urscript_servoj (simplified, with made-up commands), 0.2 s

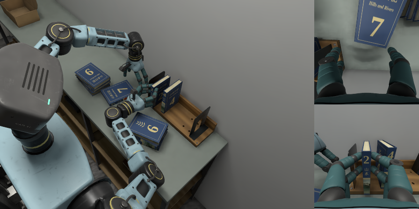R joints 42 -9 -82 72 130 77 2, 559 128 937, 100 1 0, 1 -100 0, 13, tips 18 -15 130, 19 15 130, -19 15 130, -19 -15 130. L joints 99 36 -119 65 -73 72 116, 585 283 877, 0 0 -100, -3 100 0, 106, tips 18 56 135, 19 -66 131, -19 -66 131, -19 66 131. Torso joints 674. Base. Camera 34 -370 1748, 47 41 -78, 72 -69 7
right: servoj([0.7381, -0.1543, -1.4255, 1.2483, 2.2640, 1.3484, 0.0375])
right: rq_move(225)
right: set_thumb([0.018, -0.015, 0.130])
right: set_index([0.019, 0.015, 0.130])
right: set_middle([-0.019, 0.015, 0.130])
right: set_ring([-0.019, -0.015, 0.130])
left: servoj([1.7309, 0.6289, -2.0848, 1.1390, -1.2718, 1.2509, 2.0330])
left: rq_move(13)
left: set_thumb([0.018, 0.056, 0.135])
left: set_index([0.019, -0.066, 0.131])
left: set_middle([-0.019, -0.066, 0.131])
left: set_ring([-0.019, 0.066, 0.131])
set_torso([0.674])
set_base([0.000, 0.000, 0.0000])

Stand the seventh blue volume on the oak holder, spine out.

right: servoj([0.7371, -0.1537, -1.4262, 1.2471, 2.2641, 1.3483, 0.0384])
right: rq_move(255)
right: set_thumb([0.018, -0.003, 0.125])
right: set_index([0.019, -0.005, 0.121])
right: set_middle([-0.019, -0.005, 0.121])
right: set_ring([-0.019, 0.004, 0.121])
left: servoj([1.7919, 0.7094, -2.0950, 1.2883, -1.2939, 1.2626, 2.0955])
left: rq_move(1)
left: set_thumb([0.019, 0.065, 0.131])
left: set_ring([-0.019, 0.065, 0.131])
set_base([0.000, 0.000, 0.0003])
